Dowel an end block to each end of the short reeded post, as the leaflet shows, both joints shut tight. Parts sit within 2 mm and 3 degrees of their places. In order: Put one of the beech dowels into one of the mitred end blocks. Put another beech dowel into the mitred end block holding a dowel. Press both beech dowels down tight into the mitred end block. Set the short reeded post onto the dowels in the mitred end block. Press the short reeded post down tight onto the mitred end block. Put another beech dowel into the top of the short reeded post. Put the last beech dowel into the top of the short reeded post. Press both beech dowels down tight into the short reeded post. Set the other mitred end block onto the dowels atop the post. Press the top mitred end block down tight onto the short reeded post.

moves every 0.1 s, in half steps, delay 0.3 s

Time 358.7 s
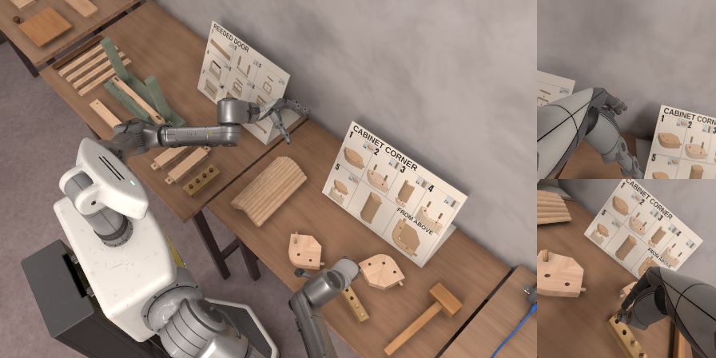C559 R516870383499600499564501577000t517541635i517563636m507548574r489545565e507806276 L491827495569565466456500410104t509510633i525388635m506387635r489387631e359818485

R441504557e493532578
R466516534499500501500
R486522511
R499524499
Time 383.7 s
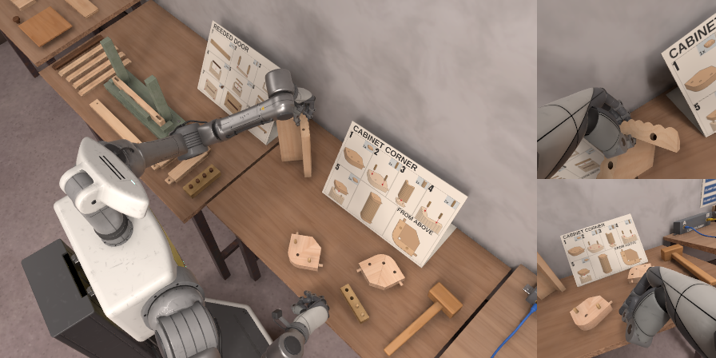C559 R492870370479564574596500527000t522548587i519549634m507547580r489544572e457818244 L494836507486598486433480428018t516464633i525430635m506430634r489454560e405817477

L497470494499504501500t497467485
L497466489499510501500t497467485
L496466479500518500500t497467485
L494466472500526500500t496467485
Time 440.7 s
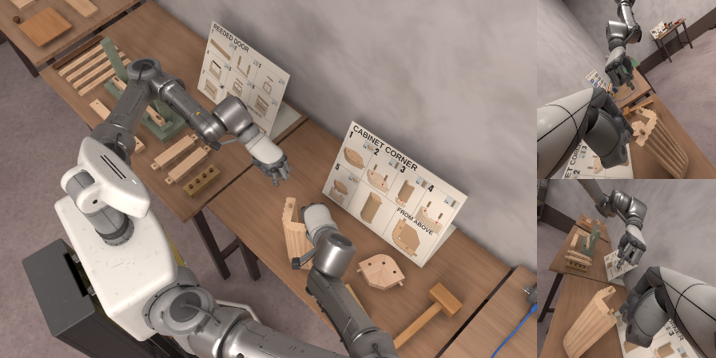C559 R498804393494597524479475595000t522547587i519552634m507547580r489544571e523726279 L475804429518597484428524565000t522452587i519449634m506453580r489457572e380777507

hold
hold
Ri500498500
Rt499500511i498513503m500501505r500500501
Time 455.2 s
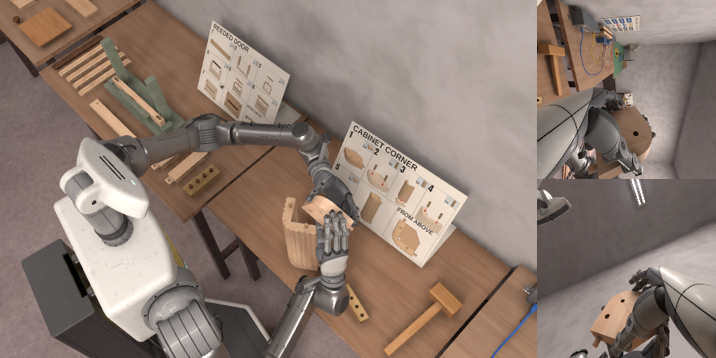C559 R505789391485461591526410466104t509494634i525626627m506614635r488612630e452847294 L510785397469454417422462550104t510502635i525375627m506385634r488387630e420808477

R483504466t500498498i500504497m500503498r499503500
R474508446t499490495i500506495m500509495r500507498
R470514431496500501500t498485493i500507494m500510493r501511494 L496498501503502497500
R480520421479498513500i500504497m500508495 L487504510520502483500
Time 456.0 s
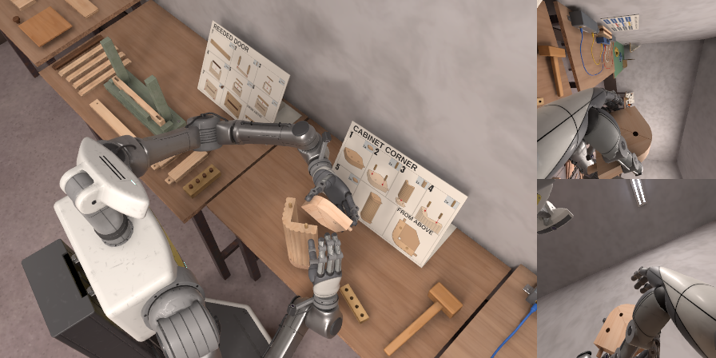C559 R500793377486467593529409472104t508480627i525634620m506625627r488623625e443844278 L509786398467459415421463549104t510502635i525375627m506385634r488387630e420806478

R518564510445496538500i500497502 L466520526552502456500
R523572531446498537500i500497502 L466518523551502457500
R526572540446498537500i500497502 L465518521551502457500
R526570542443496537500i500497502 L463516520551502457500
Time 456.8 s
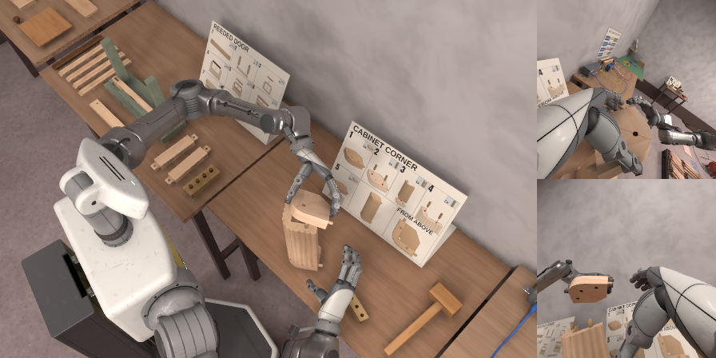C559 R507820373479533592573443537104t507476627i525628625m506626627r489627623e454819245 L496798407467547418406488531104t510502635i525375627m506385634r488387630e410787496

R520464506446496531500 L479534507524502479500
R513474499465498521500 L487534504
L494528503504500499500
R497494497497500500500 L496514499
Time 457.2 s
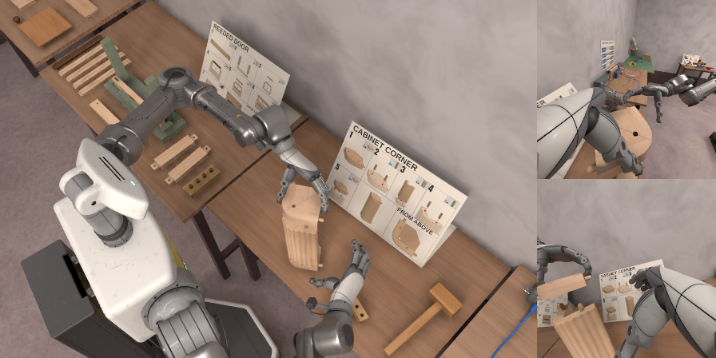C559 R512823377463557573582483554104t507477627i525626626m506626627r489627623e486795242 L490805411483578439405504532104t510502635i525375627m506385634r488387630e403781501

L496502499501500499500
L497498500
hold
hold
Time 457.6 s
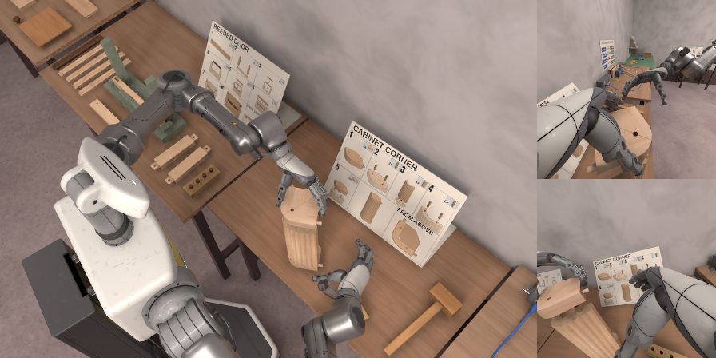C559 R514820377457564563583500556104t507477627i525626626m506626627r489627623e497778244 L489811412486581444406506532104t510502635i525375627m506385634r488387630e401784501

hold
R496498501
L497496500
hold
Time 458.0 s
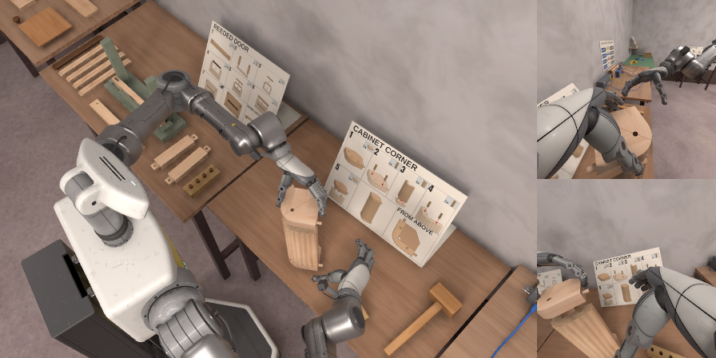C559 R514820377457564563583500556104t507477627i525626626m506626627r489627623e497778244 L489811412487582444406507532104t510502635i525375627m506385634r488387630e401784501

hold
hold
L496502501500498500500
L496506501
L494508500499496499500
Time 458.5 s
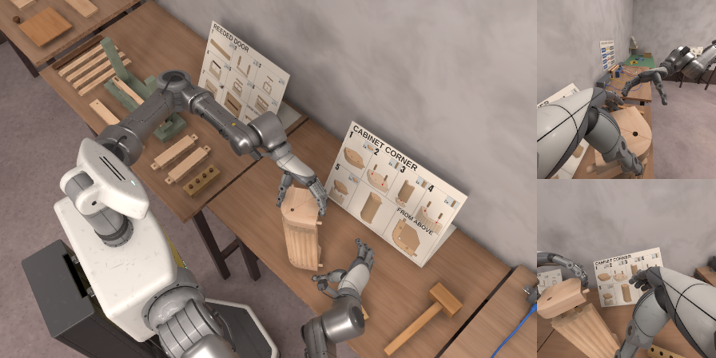C559 R514820377457564563583500556104t507477627i525626626m506626627r489627623e497778244 L489811412487582444406507532104t510502635i525375627m506385634r488387630e401784501

L494508500499496499500
L494508500
hold
L497504500
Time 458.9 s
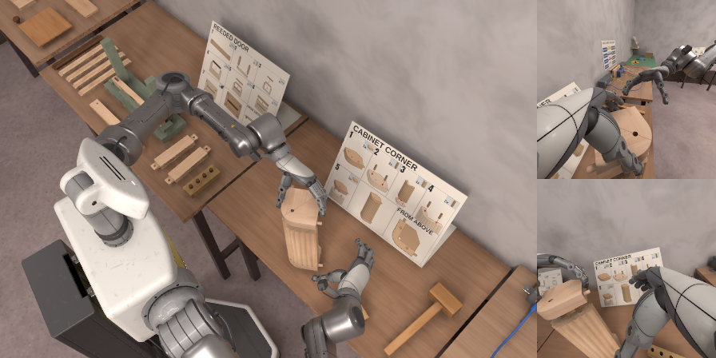C559 R514820377457564563583500556104t507477627i525626626m506626627r489627623e497778244 L489812412488581443405507530104t510502635i525375627m506385634r488387630e400785501

L497504500
L497504500
L497504500
L497504500
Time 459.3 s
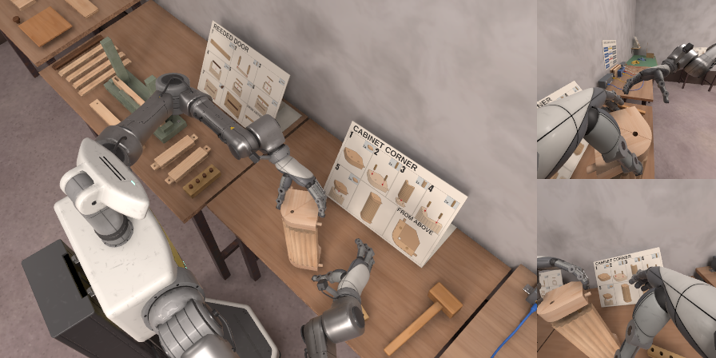C559 R514820377457564563583500556104t507477627i525626626m506626627r489627623e497778244 L489814412488581443405507530104t510502635i525375627m506385634r488387630e399787500

L496504501
L496506501
L496508501
L496508501
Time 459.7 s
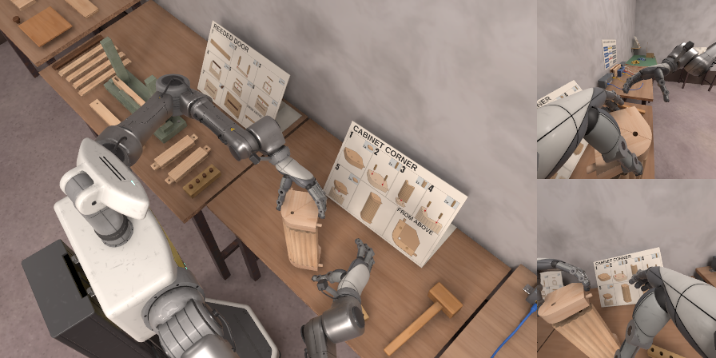C559 R513820377457564563583500556104t507477627i525626626m506626627r489627623e497778244 L489815412488581443405507530104t510502635i525375627m506385634r488387630e399788500

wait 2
L497504500t502484502m500509501r500509502
L497500500t500500501m500500501r499500500
L496498501t500501500i500499500m500499500r500499500
R496508501500498497500 L497492503i500499499m500499499
R492552506499488487500 L499478504t500497501i500498499r501500500
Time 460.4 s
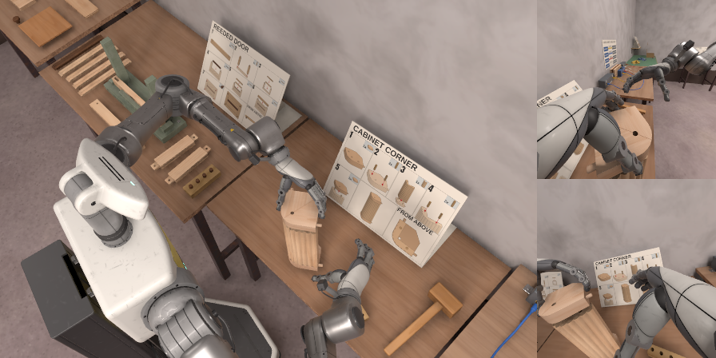C559 R513820377457564563583500556104t507477627i525626626m506626627r489627623e497778244 L489815412489582443405508530104t510501635i525375627m507385634r488387630e399788500

R486598514496474476500 L499458510t500499500i500498498m500500499r501500500
R483612523494464466500e526542542 L500436514t500504498i500495496m500495497r500496499
R486592528494460460500 L499424521503502497500t498514493i500491493m500492495r500490495
R493522541494456458500 L484440533514518483500t498518492i500492493m500492494r500489494
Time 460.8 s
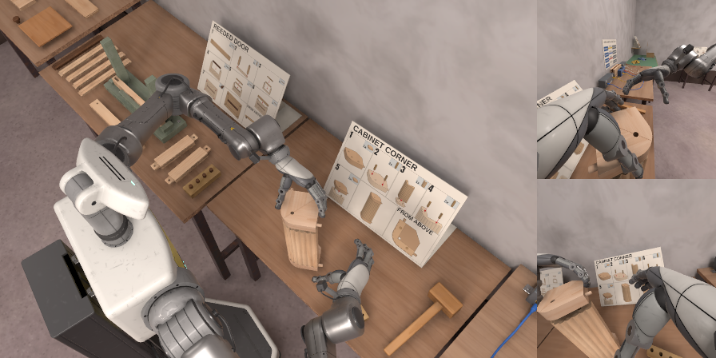C559 R513825377457566562581497559104t507477627i525626626m506626627r489627623e497781245 L489814413488582443405507530104t510504635i525374626m507382633r488385629e399787501

R501448549493454456500 L468466544525536466500t498515494i500495496r500492495
R507396552494456458500 L458482551531544460500t499508497i500500499
R506378551494460460500 L456486552531544460500i500502502r500499499
R499376541494462463500 L459488550532544462500
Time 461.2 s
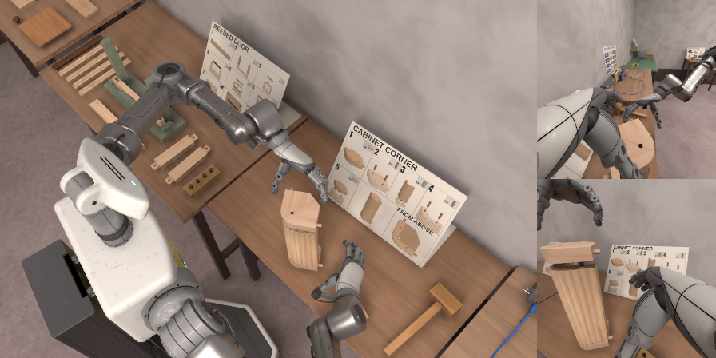C559 R511842383461579548558481579104t507476627i525626627m506626627r489627623e505785255 L489801417490584447407510534104t508515630i525366619m507376629r489376625e398777504

R489380528493462462500 L462488547531542463500i500502503r500501500
R477402511494466466500 L470496533523532472500i500503503
R467430496497472475500 L482508518513518484500
R463452486497478480500 L490516507506508494500i500503502
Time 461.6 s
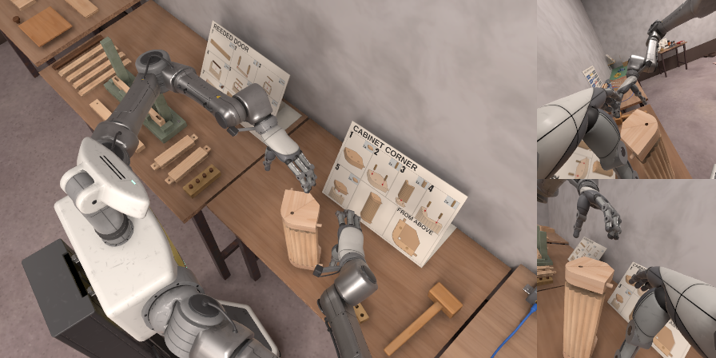C559 R513821393474590534525472593104t507477627i525626627m506626627r489627623e521758267 L481798429503595469427524565104t507523627i525366620m507374627r489373623e389769508

R465460482497480483500 L496518504504504499500i500503502
R463462483496480482500e492434508 L497518503503504497500i500503502
R465476485497482483500e493432516 L496512501503502497500i500503502
R469500486497486486500e497456520 Li500503502
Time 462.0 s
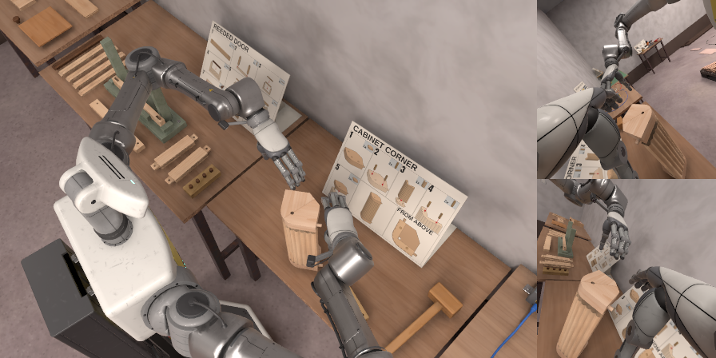C559 R508805393487595527500472596104t507477627i525626627m506626627r489627623e522737271 L478799434513597478442525578104t507523627i525369623m507374627r489374623e383768509

R479514490499490493500e503482514 Li500503502
R489512494 L499500499
hold
hold
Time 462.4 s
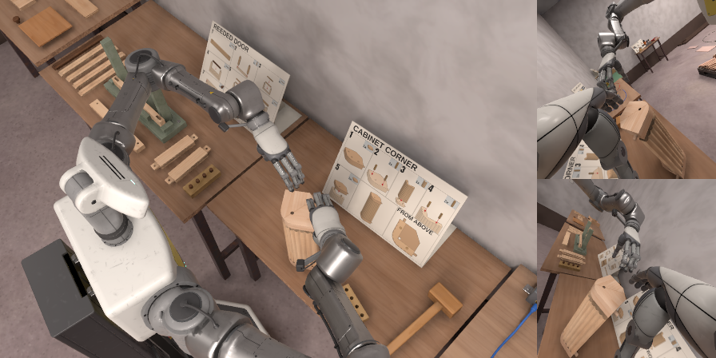C559 R502801389495597524485475596104t507477627i525626627m506626627r489627623e520726272 L477802435514597480444524579104t507523627i525373625m507374627r489374623e382769509

hold
hold
hold
hold
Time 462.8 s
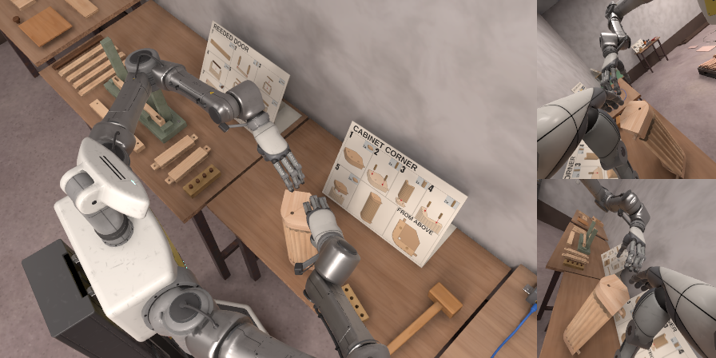C559 R501803389495597524483476595104t507477627i525626627m506626627r489627623e520726273 L477802435514597480444524579104t507523627i525375626m507374627r489374623e382769509

hold
Lt500497502i500498499
Lt504470510i501490495m500493500r500498500
Lt511430509i502483490m499480497r498493498
Lt517399490i503482488m498472491r495480491
Lt519403469i503481484m498470484r494478488
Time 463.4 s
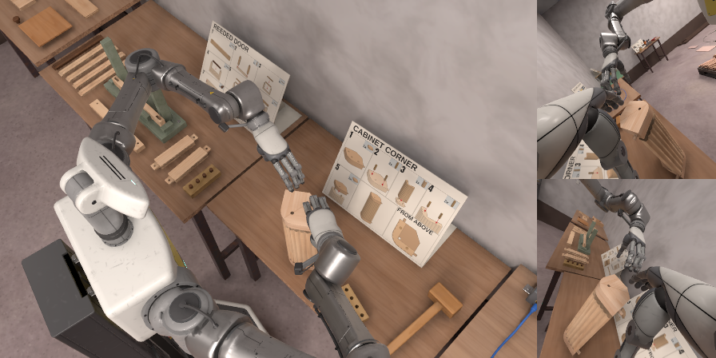C559 R501803389495597524483476595104t507477627i525626627m506626627r489627623e520726273 L477802435514597480444524579104t507522628i525374626m507374627r489374623e382769509

Lt514436466i502487488r494479485
Lt507470476i501492491
Lt502491490i499501501m500499500
Lt499504500i493524521m499519514r500508508
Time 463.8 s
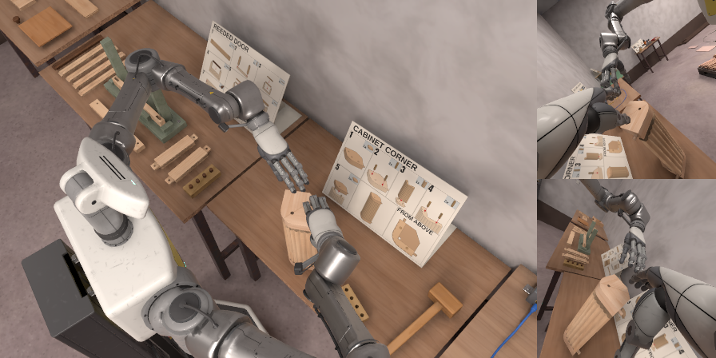C559 R501803389495597524483476595104t507477627i525626627m506626627r489627623e520726273 L477802435514597480444524579053t526415619i528350610m505340615r483352613e382769509

Lt497520500i490561533m499577522r503552524
Lt494540492i491588526m501610487r506598504
Lt494549483i497577509m503591457r507598462
Li501545499m503543453r506558443
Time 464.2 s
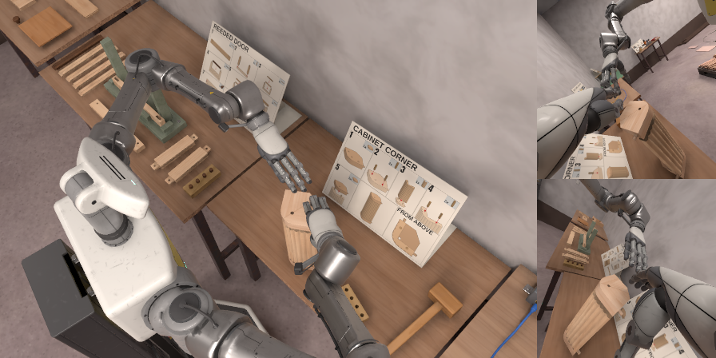C559 R501803389495597524483476595104t507477627i525626627m506626627r489627623e520726273 L477802435514597480444524579031t529400604i524358618m504347621r481349611e382769509

Lt499514485i501518497m501509477r503517459
Lt500503496i500504499m500502492r501502486
Lt500502499i500505499m500500494r500500496
Rt500504501i500501499
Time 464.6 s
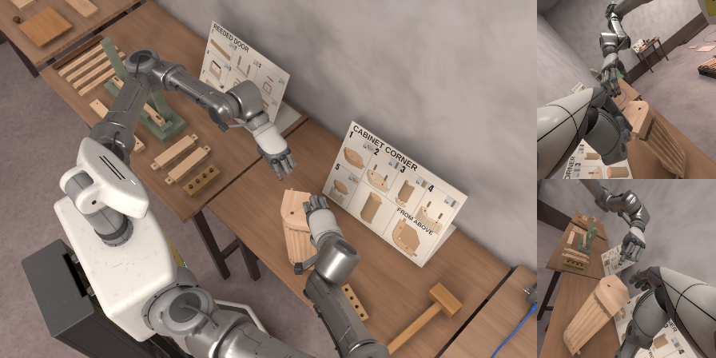C559 R501803389495597524483476595104t507477627i525626627m506626627r489627623e520726273 L477802435514597480444524579000t523450589i518443636m507453588r489456579e382769509

Rt504531510i501509495m500505500r499502500
Rt511570509i502520487m500518497r498510496
Rt517601490i503524483m499529491r495517492
Rt518596470i502515488m499532484r494523486
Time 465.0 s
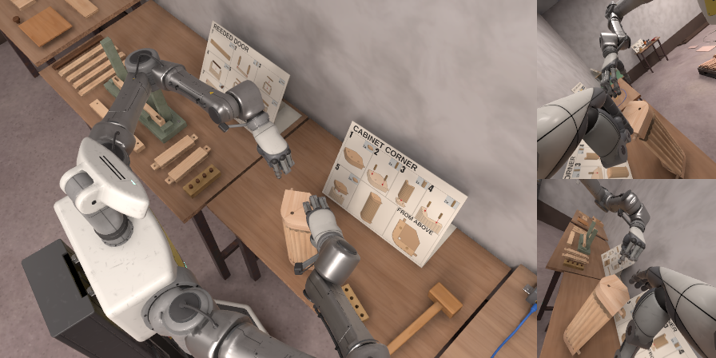C559 R501803389495597524483476595104t507479627i525626626m506626627r489627623e520726273 L477802435514597480444524579000t523452587i518448635m507453580r489456571e382769509

Ri502509491r495517488
Rt507528479i501505494m499509492
Rt501506495i499500500m499501499
Rt500497499i493476520m499476517r500491508
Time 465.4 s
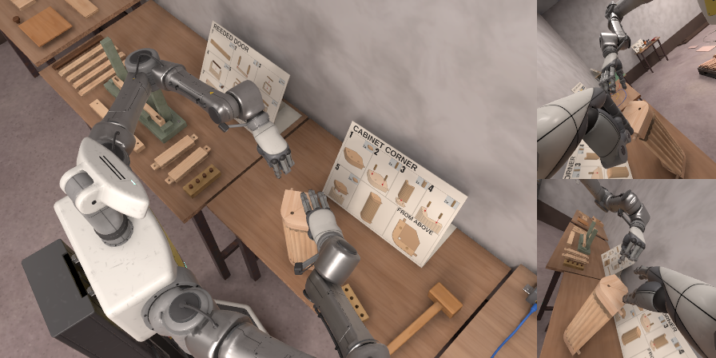C559 R501803389495597524483476595055t525585619i528650610m505660615r483648612e520726273 L477802435514597480444524579000t522452587i519448635m507453580r489456571e382769509

Rt497481497i489441533m499426523r502450522
Rt495463487i492411525m501392489r505403501
Rt495455479i497422509m502412456r507404460
Rt496459476i502446499m502456448r506442447
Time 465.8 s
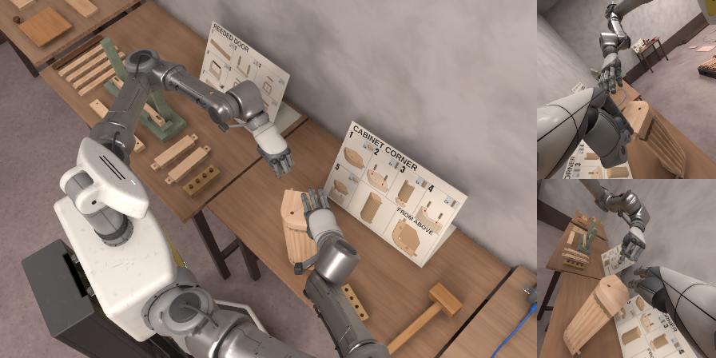C559 R501803389495597524483476595034t528596608i524641618m504651622r482648613e520726273 L477802435514597480444524579000t522452587i519448635m507453580r489456571e382769509

Rt497465472i504461496
Rt497467470i505466495
Rt498467470i505468495r500500494
Ri503476495m500500499
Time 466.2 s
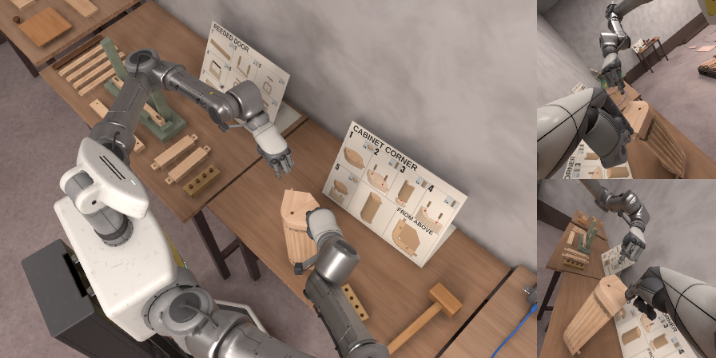C559 R501803389495597524483476595000t525579619i513588639m506549586r489544581e520726273 L477802435514597480444524579000t522452587i519448635m507453580r489456571e382769509

Rt501488472
Rt500495495i500497499
Rt500498498r500500499
hold
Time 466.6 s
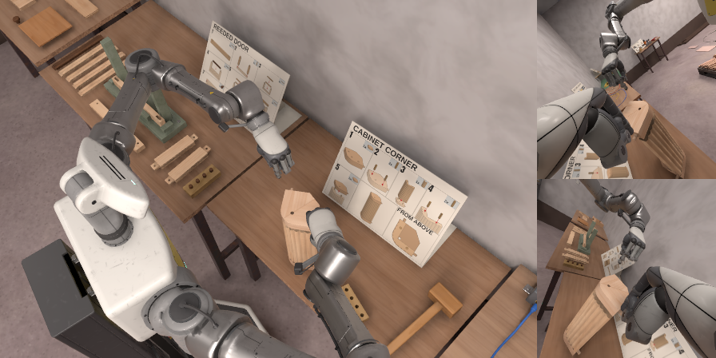C559 R501803389495597524483476595000t522549591i518557634m506547581r489543572e520726273 L477802435514597480444524579000t522452587i519448635m507453580r489456571e382769509

R496502507 L501504493
R493512524t500500499 L508512480
R492520537t500501499 L517520472500502500500
R493524541 L520522469
R492522540 L520522469
R489522540 L518522467
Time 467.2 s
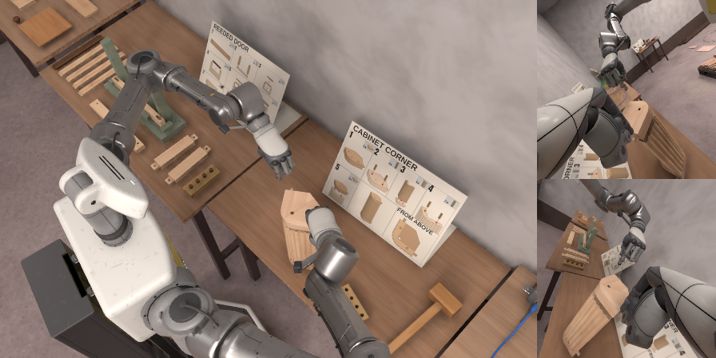C559 R500804391495597524482476595000t522546588i518555634m506547581r489543571e522728275 L478804433514597480444524579000t522452587i519448635m507453580r489456571e384771508

R489520531 L513520473
R494516517500502497500 L506516486
R499512504 L499512496
R496512499 L496512499
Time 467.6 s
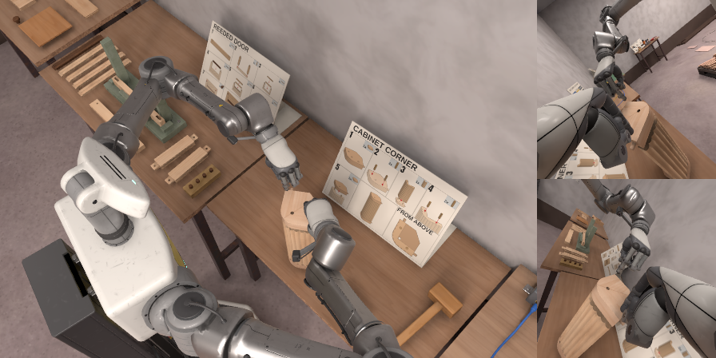C559 R499809400495597523483476596000t522547587i518555634m506547581r489543571e527736284 L483809427513597480444524580000t522452587i519448635m507453580r489456571e391776506

R496514499 L499514499501500499500
R499518499 L499518499
R499522499i500499499 L499522501
R499524499t500501500 L499526501
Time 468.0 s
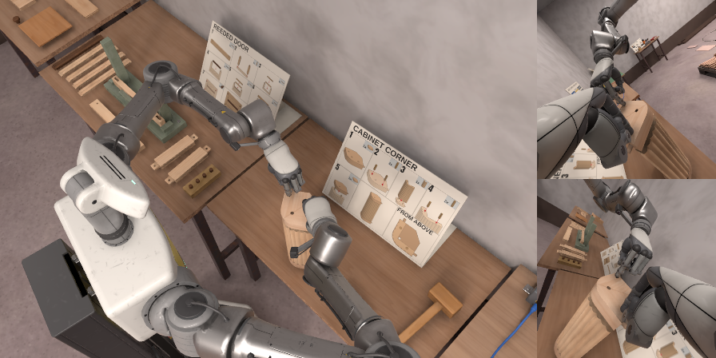C559 R499812402496597523483476596000t522547587i518555634m506547581r489543571e529740287 L484812425514597480445524580000t522452587i519448634m507453580r489456571e392778505

R499528499i500498499 L499530501
R499532499 L499534501
R499534499i500496499 L499536501
R500536497i501493498 L499538501
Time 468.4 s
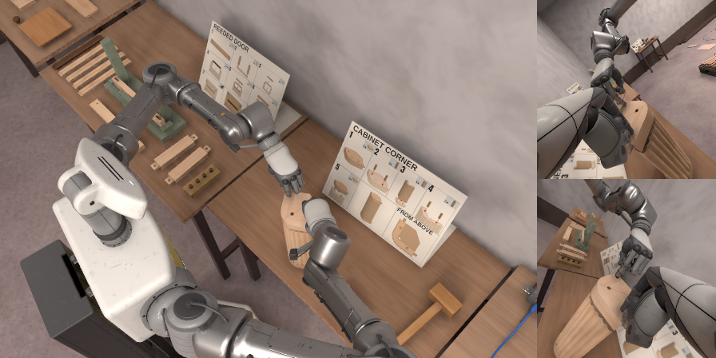C559 R499813402497597524483475595000t522547587i518555633m506547581r489543571e529742287 L484813425515597480445525580000t522452587i519449634m507453580r489456571e392780505

R500540497i501491497 L499542501
R500540497i502489496 L499542501
R500540497496500501500i502487495 L499542501
hold
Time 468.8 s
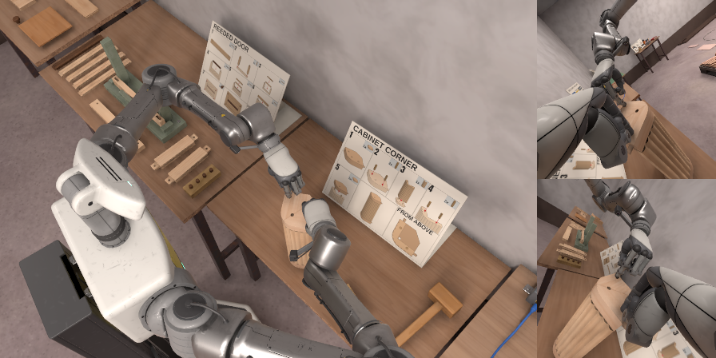C559 R499815402497597525483475595000t523548587i518555632m506547581r489543571e529744287 L484814425515597479445526579000t522452587i519450634m507453580r489456571e392781504

hold
hold
R500542492 L499542501
R500546492 L499546501
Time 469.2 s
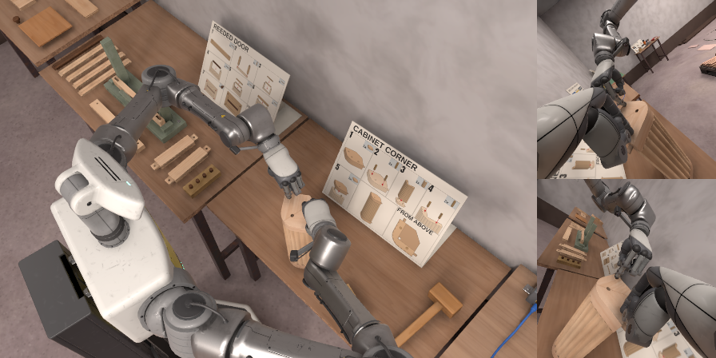C559 R498816403497597526483474595000t523548587i519552632m506547581r489543571e529746287 L484815425516597479445526579000t522452587i519449634m507453580r489456571e392781504

R500546492
L500544500i500501499
hold
Li500500499
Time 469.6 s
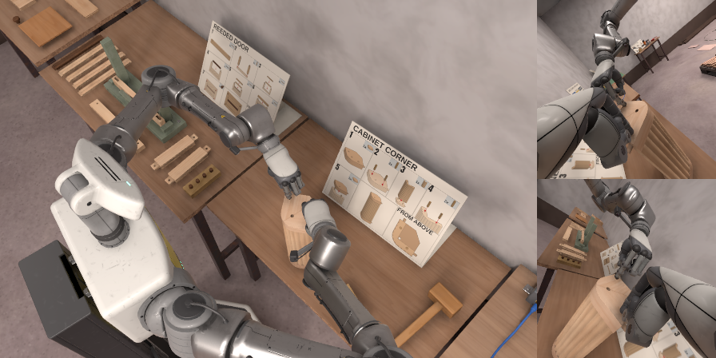C559 R498816403497597526482474595000t523548587i519551631m506547581r489543571e529746287 L484815425516596479445526579000t522452587i519449634m507453580r489456571e391782504

R501542493 L499542501i499496501
R501532493 L499532501
R501520493 L499520501i501504499
R501504493 L500504500i501506498
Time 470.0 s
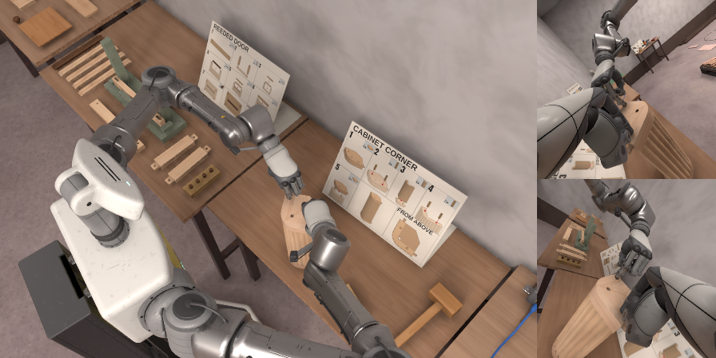C559 R498816403497597526482474595000t523548587i519551631m506547581r489543571e529746287 L484815425516596479445527579000t522452587i519448634m507453580r489456571e392782504

R500484492 L499486501i501508498
R500462483 L490464507i501509497
R499442470i499503502 L480444517i500502500
R500436449i498507504e470416453 L463438537i499496502
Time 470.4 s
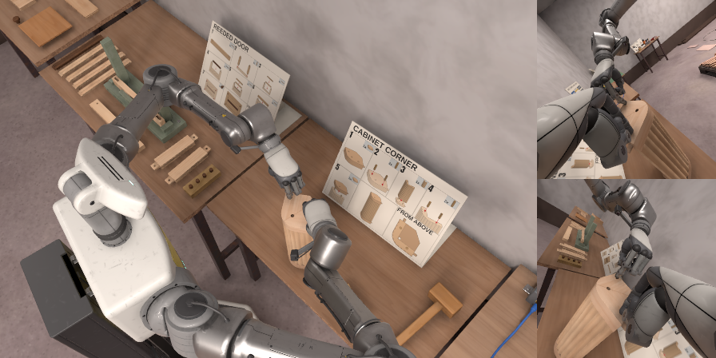C559 R499816402496597524483476596000t523548587i520545629m506547581r489543571e529745287 L484815425514597480445525579000t522452587i519449634m507453580r489456571e392781504

R510442439499502501500i498507505 L458442551499498501500i499494502
R538470473500512511500 L476464544492488506500
R566500518501522521500i499502501 L499488530484478510500
R582518542501528527500 L516502524482472513500i500498501
